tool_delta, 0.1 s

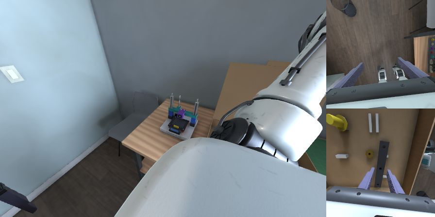R 343 539 308, -17 98 12, -60 0 -80, 46. L -402 398 32, 0 100 0, 50 0 87, 128. Base. Head -60 34. Camera 590, 0 57 82, 100 0 0

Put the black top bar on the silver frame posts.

R501499506500500499500 L500500500 B500500500 E501500
